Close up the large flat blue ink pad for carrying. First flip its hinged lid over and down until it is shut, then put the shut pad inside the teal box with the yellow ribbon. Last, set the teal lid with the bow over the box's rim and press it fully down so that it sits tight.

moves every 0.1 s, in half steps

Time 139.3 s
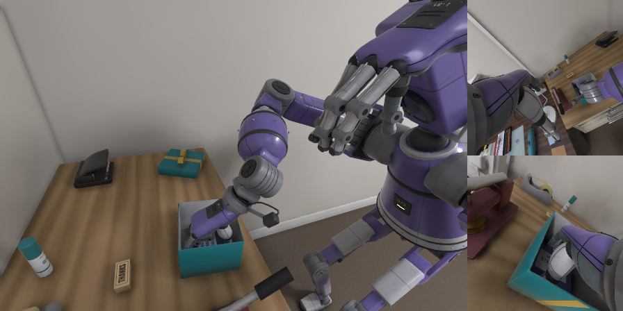C531 R496614328500600500402500478050t515503625i514590626m506545563r490542556e534545405 L542526311500600500593500537096t515512623i521394624m504394625r487393622e605520272

Rr500498506
Ri501502500m500500506r500498506
Rt500499500m500500506r500499505
hold
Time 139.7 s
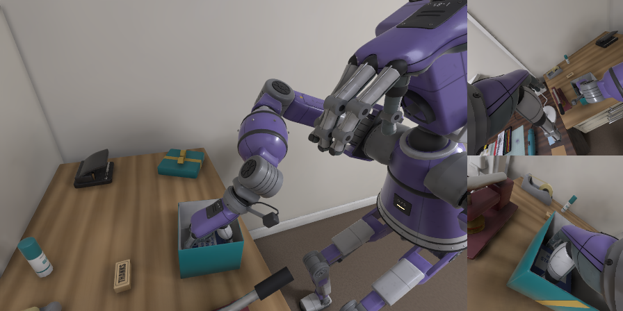C531 R496614328500600500402500478057t515498624i515596626m506544571r490540563e534545405 L542526311500600500593500537096t515512623i521394624m504394625r487393622e605520272

hold
Rr500500501
Rm500500501
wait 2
R502480500
R502458500
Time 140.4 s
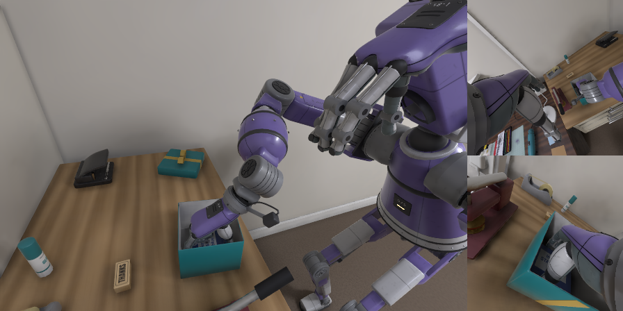C531 R496613328500600500402500478057t515498624i515596626m506544574r490540566e534545405 L542526311500600500593500537096t515512623i521394624m504394625r487393622e605520272

R502438498
R502430498e512462502
R500412500
R500400502
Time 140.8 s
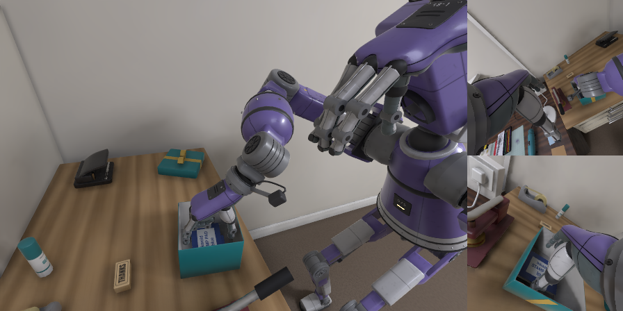C531 R496598328500600500402500478057t515498624i515596626m506544574r490540566e537537407 L542526311500600500593500537096t515512623i521394624m504394625r487393622e605520272

R495402514500502500500t500505501i500496501m500500499
R489422530502504500500t500502500i500498500m500499500
R478454555502506500500t500502500m500499500e502496544
R469480579500508500500t500506500i500494500m500500498r500501499
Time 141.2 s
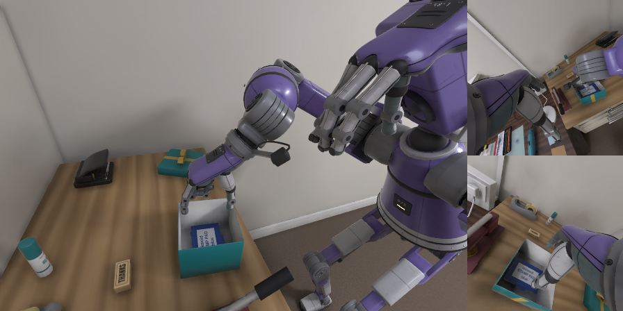C531 R494583332499600500402499480053t515500625i515593626m506543574r490540566e539532412 L542526311500600500593500537096t515512623i521394624m504394625r487393622e605520272

R464498595500508500500t500502500i500498500m500501500r500500501
R464502599500510500500t500503500i500497500r500500501
R466504597500510500500t500502499i500498499r500500501
R464504597500510498500e505528570
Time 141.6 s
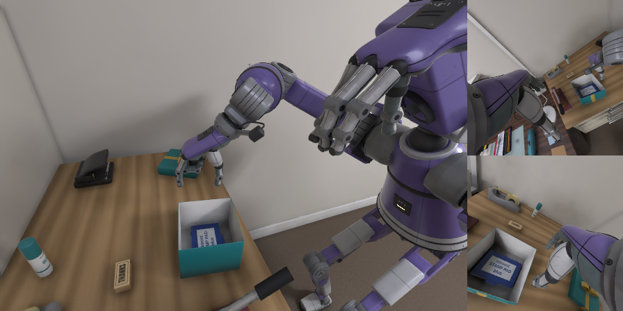C531 R486582353499600500401499487047t515504625i515589626m506544574r490540566e539536428 L542526311500600500593500537096t515512623i521394624m504394625r487393622e605520272

R464502597500510498500t500503500i500496500
R462502599500510500500t500505500i500494500
R464504597502508500500t500506500
R464504599502510500500i500495500
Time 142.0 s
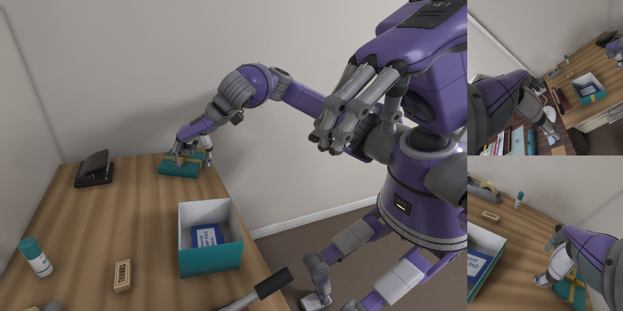C531 R479582373500600500400500493039t515509624i515583625m506544574r490540566e541541441 L542526311500600500593500537096t515512623i521394624m504394625r487393622e605520272

R464502599500510500500t500504500i500496500e520514551
R464502599500510500500t500504500i500495500e522508547
R464502599500510500500i500495500
R464502595500510500500t500504500i499495500
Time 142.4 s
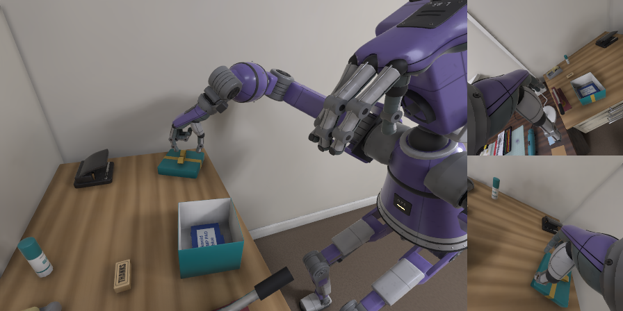C531 R472583393500600500400500500032t515514624i516578625m506544574r490540566e545544451 L542526311500600500593500537096t515512623i521394624m504394625r487393622e605520272

R464504595500510500500t500504500i499496500
R466504593500508502500t500504500i500495500
R471514583502508502500t500504500i500496500
R475526569502508500500t500504500i500496500e509510516
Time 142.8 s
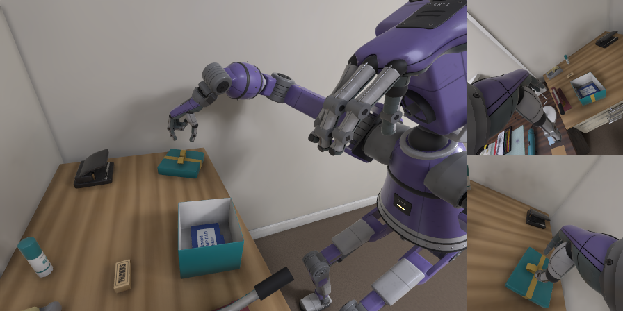C531 R465584412500600500400500507025t515518624i515573625m506544574r490540566e548548457 L542526311500600500593500537096t515512623i521394624m504394625r487393622e605520272

R482550545t500504500e506514512
R489568526t500504500i500497500e504524512
R496568512t500501500i500499500e502526510
R500552504t500504499i500494499m500500499r500500499e502514506
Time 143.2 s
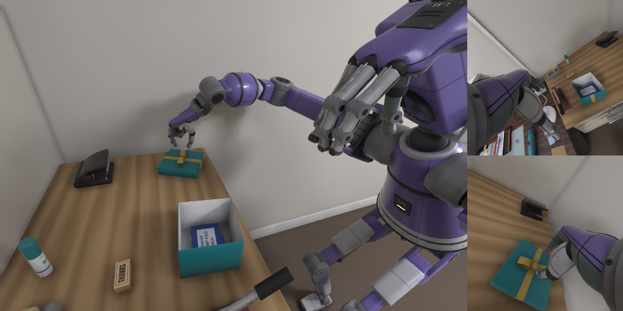C531 R462596419500600500400500509020t515522624i515570625m506544574r490540566e549552459 L542526311500600500593500537096t515512623i521394624m504394625r487393622e605520272

R500528500t500501500i500499500m500499500r501500500e500506502
Rt500503500i500496500r500500499
R500500500t500508499i501493499m500500498r500500498
Rt500500501i500500499m500500501r499500500
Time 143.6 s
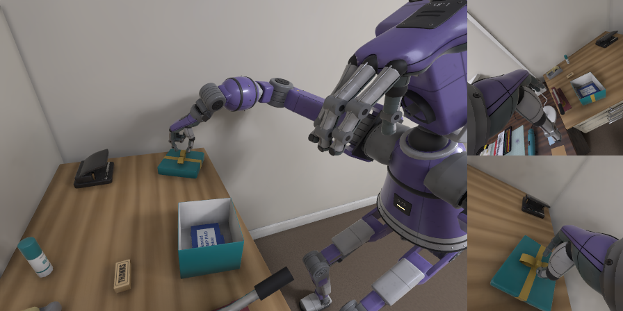C531 R462600419500600500400500509016t515524624i515567625m506543574r490540565e549553459 L542526311500600500593500537096t515512623i521394624m504394625r487393622e605520272

R500502500t500499500i500503500r500500501
R498514500m500500502
R498530500t500502500i500500501
R498538500t500505500i500497500
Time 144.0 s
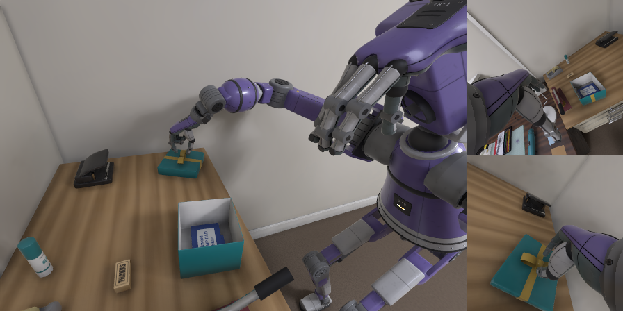C531 R462602419500600500400500509016t515525624i515568625m506543575r490540566e549554459 L542526311500600500593500537096t515512623i521394624m504394625r487393622e605520272

R498534500498500500500i500496500
R500520500t500504500i500495500
R500506500t500504500
Ri500496500
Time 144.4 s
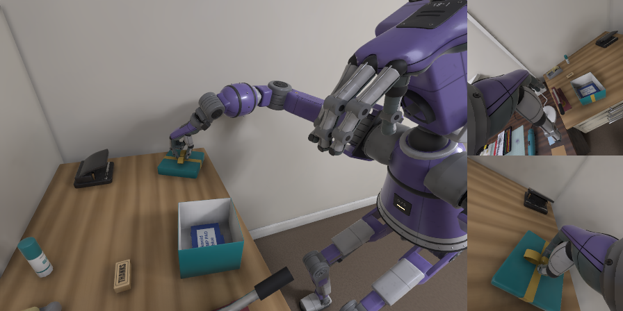C531 R462607419500600500400500509008t515530624i516564625m506543575r490540566e549555460 L542526311500600500593500537096t515512623i521394624m504394625r487393622e605520272

Rt500504500i500495500
Rt500504500i500495500
Rt500502499i500497499
Rt501509497i502491497m500500498r500500498
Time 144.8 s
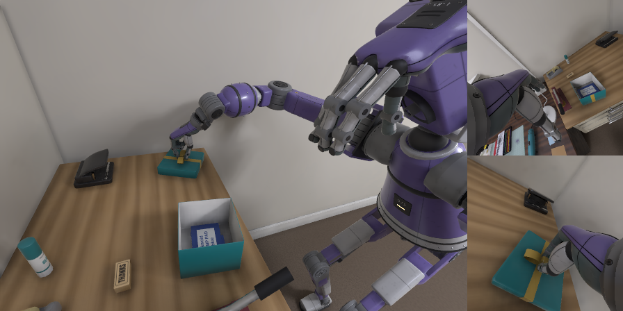C531 R462607419500600500400500509004t515533625i515561626m506543575r490540566e549555460 L542526311500600500593500537096t515512623i521394624m504394625r487393622e605520272

Rt501516495i503485494m500500497r500500497
R500498500t502518493i503483493
R500478500500496500500t501518494i502483493m500500497r500500497
R500452500500492500500m500500497r500500497
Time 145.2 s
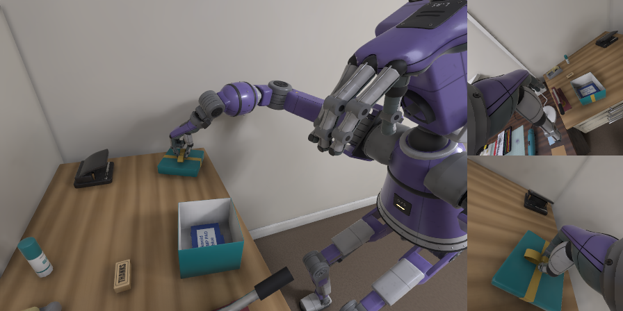C531 R462604419500600500400500507002t515534624i516559625m507544571r490540562e549555460 L542526311500600500593500537096t515512623i521394624m504394625r487393622e605520272

R500424500500486502500m500500497
R500406498500480500500t502518494m500500497r500500497
R505400486500476500500e502462492
R511404466502476500500m500500497r500501497e499464486
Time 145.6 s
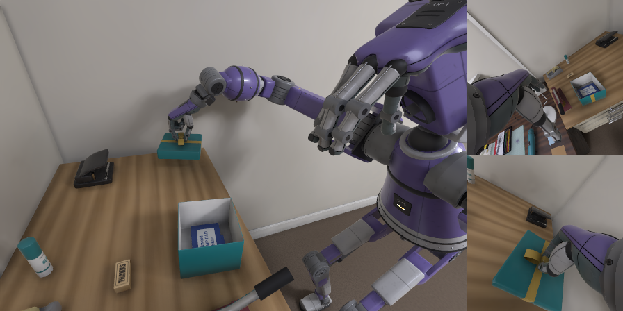C531 R462586417500600500400500492002t515534624i516559625m507544568r490540559e550550459 L542526311500600500593500537096t515512623i521394624m504394625r487393622e605520272

R522426441502484500500e493478482
R531454419500492500500m500500497r500501498e483490475
R536478405500496500500e485486473
R536494401500496500500m500500497r500501499
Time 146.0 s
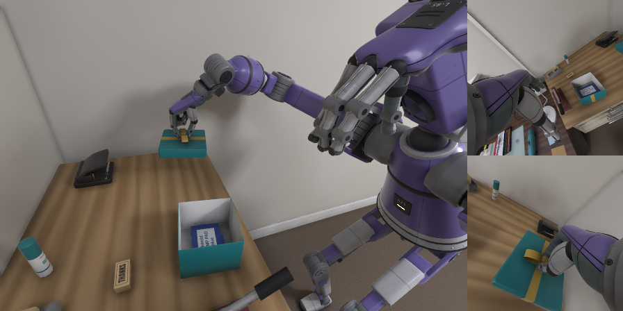C531 R469577401499600500401499486002t515534624i516559625m507544565r490542557e547546455 L542526311500600500593500537096t515512623i521394624m504394625r487393622e605520272

R538500399
R538500395500496498500
R538500397m500501499r499501499
R538500397500496500500e480480449
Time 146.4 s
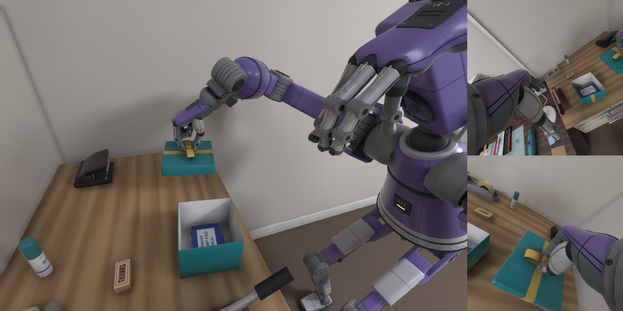C531 R476577380500600500401500484003t515534624i516559625m507544563r490543556e543544446 L542526311500600500593500537096t515512623i521394624m504394625r487393622e605520272

R540500399e482476445
R540500397498496500500e482476439
R538500397
R536500399500498500500
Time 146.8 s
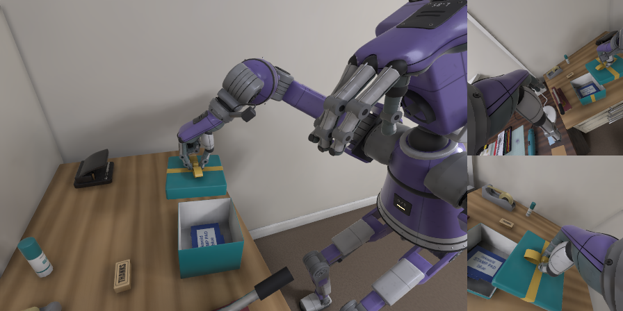C531 R484577359500600500402500482003t515534624i516559625m507545562r489543556e539539434 L542526311500600500593500537096t515512623i521394624m504394625r487393622e605520272

R538500399500496500500
R538500399
R536502405500496500500e495484424
R531506417
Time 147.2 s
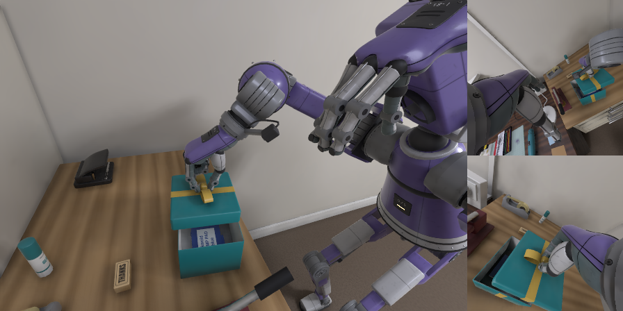C531 R492577339500600500402500480003t515534624i516559625m507545562r489543556e537537419 L542526311500600500593500537096t515512623i521394624m504394625r487393622e605520272

R522516443
R511524470
R504520490
hold
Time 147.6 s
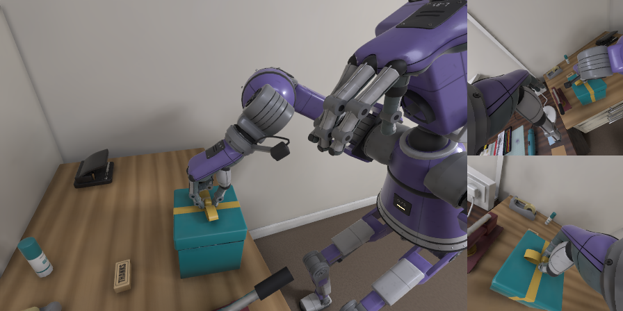C531 R494581333500600500402500480003t515534624i516559625m507545562r489543556e537537412 L542526311500600500593500537096t515512623i521394624m504394625r487393622e605520272

hold
R500500500
hold
R500504500500502500500
R502506500
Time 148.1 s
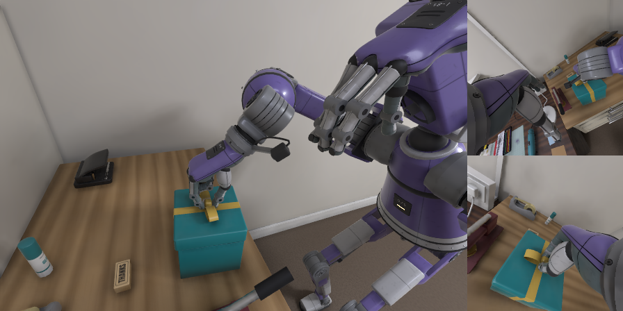C531 R494581333500600500402500480003t515534624i516559625m507545562r489543556e536537412 L542526311500600500593500537096t515512623i521394624m504394625r487393622e605520272

R502510500500502500500
R500510500
R500512500
R500512500
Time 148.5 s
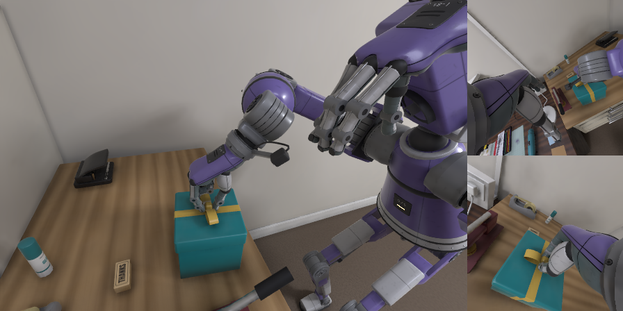C531 R495584333500600500402500481003t515534624i516559625m507545562r489543556e536538412 L542526311500600500593500537096t515512623i521394624m504394625r487393622e605520272

R500514500
R500512500
R500512500
R500512500
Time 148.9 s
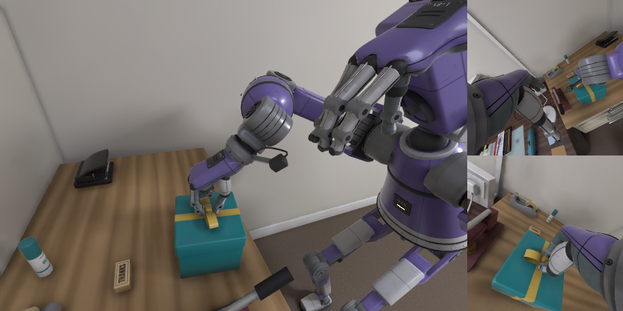C531 R495586333500600500402500481003t515534624i516559625m507545562r489543556e536540412 L542526311500600500593500537096t515512623i521394624m504394625r487393622e605520272

R500512500
R500510500
R500512500
R500512500
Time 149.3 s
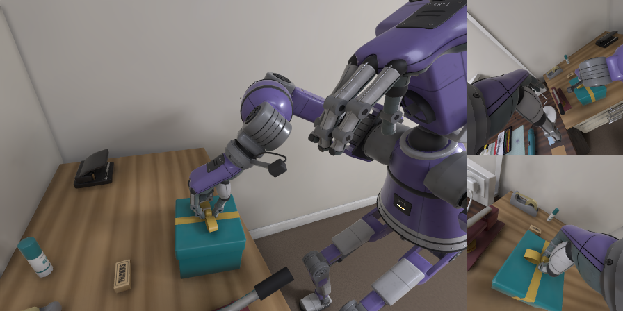C531 R495589333500600500402500481003t515534624i516559625m507545562r489543556e535541412 L542526311500600500593500537096t515512623i521394624m504394625r487393622e605520272

R500512500t503518494i503483494
R500512500
R500512500
R500500500
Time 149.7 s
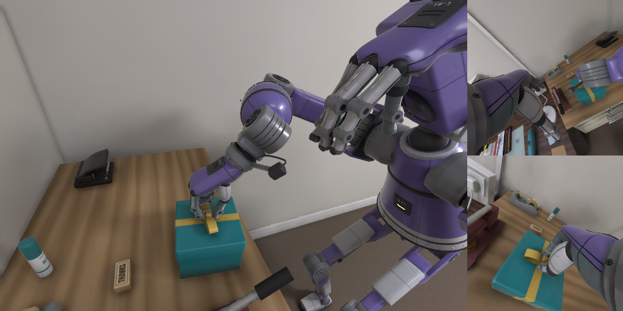C531 R495590333499600500402499481003t515534624i516560625m507545562r489543556e535542412 L542526311500600500593500537096t515512623i521394624m504394625r487393622e605520272

hold
hold
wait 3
R500508500
R500516500
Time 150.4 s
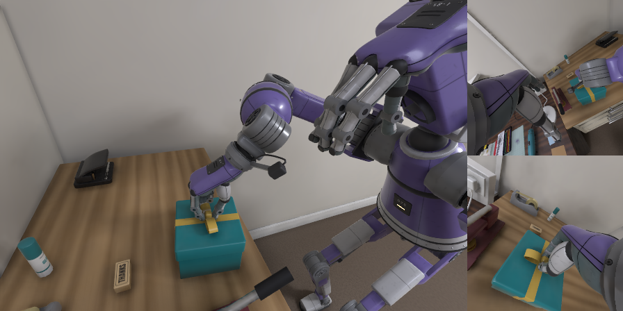C531 R495590333499600500402499481003t515534624i516560625m507545562r489543556e535542412 L542526311500600500593500537096t515512623i521394624m504394625r487393622e605520272

R500524500
R500528502
R500528502
hold
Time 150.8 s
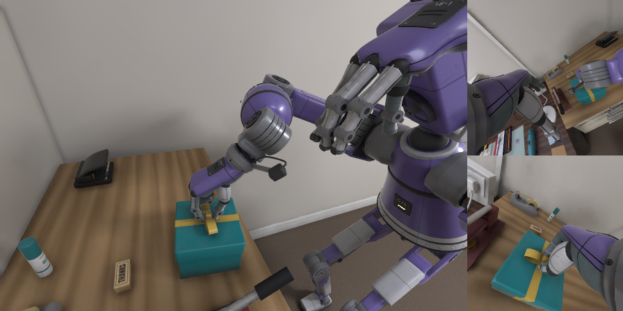C531 R495590333498600499402498481003t515535624i516560625m507545562r489543556e535543412 L542526312500600500593500537096t515512623i521394624m504394625r487393622e605520272

hold
R500518500504502496500t501509497i502491497
R500508500504502494500t500501500i500499500
R500504500t500499500i500501500
R500502500t500498500i499502500
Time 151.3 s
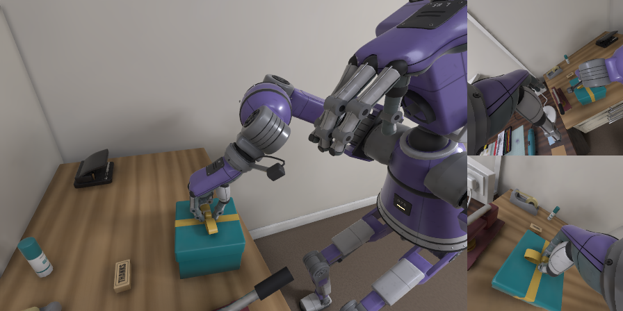C531 R495590332501600501402501482004t515533624i516560625m507545562r489543556e535542411 L542526311500600500593500537096t515512623i521394624m504394625r487393622e605520272

R500502502t500498500i499503500
R500500500t500498500i499503500
R500492500t500492500i499510500m500499504r500498504
R500480500i500511500r501497506
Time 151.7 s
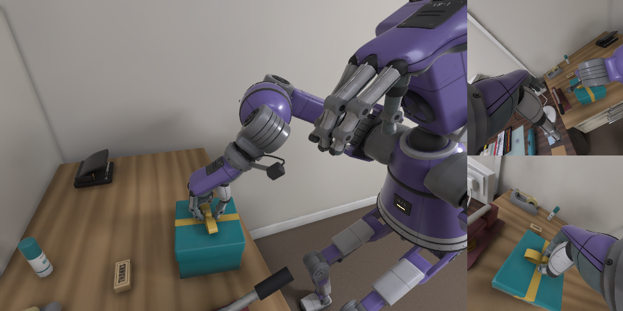C531 R495590333501600501402501482008t515531624i515563625m507545563r489543556e535542411 L542526311500600500593500537096t515512623i521394624m504394625r487393622e605520272

R500470500i500507500m500499508r501497507
R500464500t500497500i500501500r501499506
R500452502m499500506r500500504e510472500
R502442504t500498500i500500501m499500504r500500503
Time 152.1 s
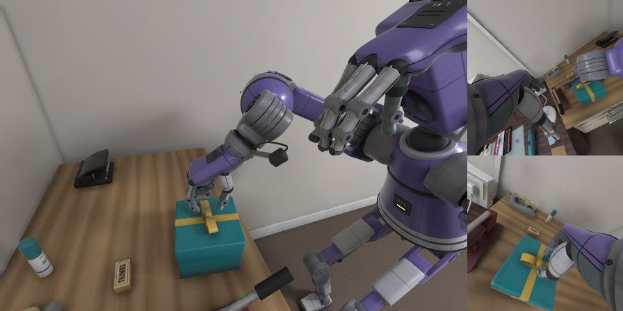C531 R495582333501600501402501482018t515524624i515571625m507543571r490540564e536538411 L542526311500600500593500537096t515512623i521394624m504394625r487393622e605520272

R504446508i500501500r500500502
R506460510t500496500i500502500
R505470514i500502499
R507472514i500502500
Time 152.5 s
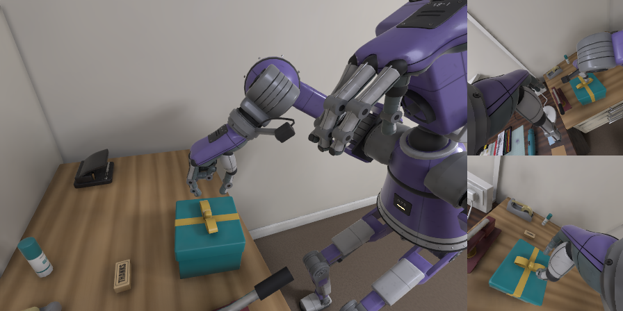C531 R496573335501600501402501482022t515521624i515573625m506543574r490540566e538534412 L542526311500600500593500537096t515512623i521394624m504394625r487393622e605520272

R507474516t500496500i500504500m500500501
R507474516
R507474518t500495500i500505500
R509472518t501498500i500502500
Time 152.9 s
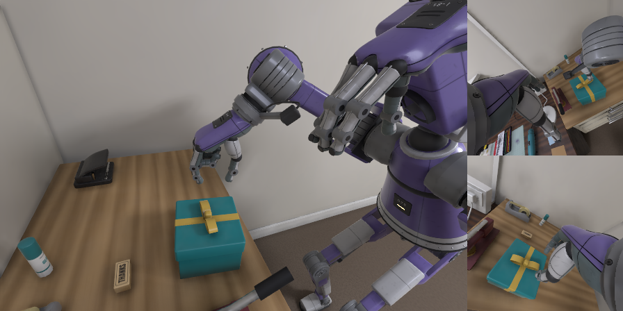C531 R497567338501600501402501482028t515517624i515577625m506543574r490540566e539532415 L542526311500600500593500537096t515512623i521394624m504394625r487393622e605520272

R511474518t501495500i500505500
R511474518t500498500i500502500e501500514
R509476518t500494500i500506500e500504512
R507478516i500504500
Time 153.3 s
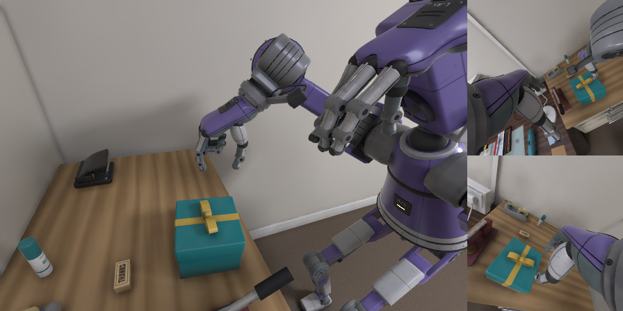C531 R499562342501600501402501482034t515513624i515581625m506543574r490540566e539532418 L542526311500600500593500537096t515512623i521394624m504394625r487393622e605520272

R506484510
hold
R500500500
hold
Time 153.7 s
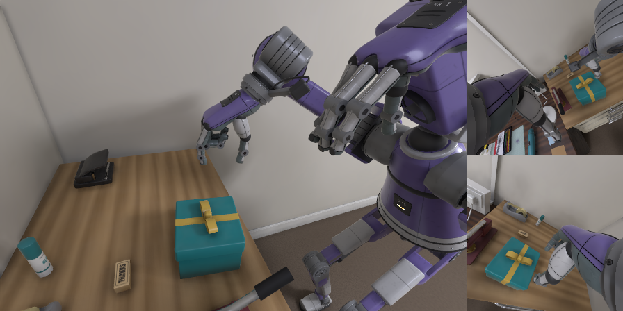C531 R500560343501600501402501482039t515510624i515584625m506543574r490540566e540531419 L542526311500600500593500537096t515512623i521394624m504394625r487393622e605520272

hold
hold
R500500500
hold
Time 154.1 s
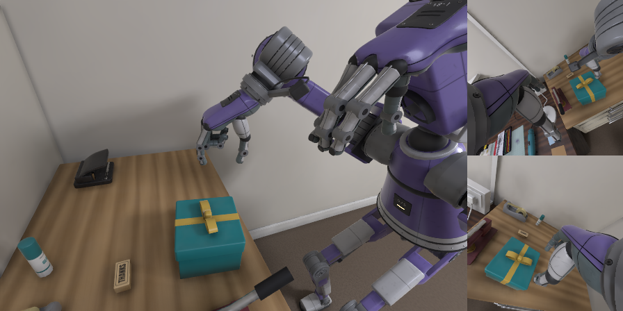C531 R500560343501600501402501482039t515510624i515584625m506543574r490540566e539531419 L542526311500600500593500537096t515512623i521394624m504394625r487393622e605520272

hold
hold
hold
hold
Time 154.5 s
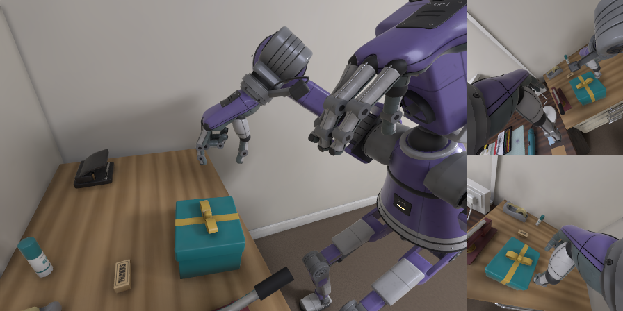C531 R500560343501600501402501482039t515510624i515584625m506543574r490540566e539531419 L542526311500600500593500537096t515512623i521394624m504394625r487393622e605520272

done
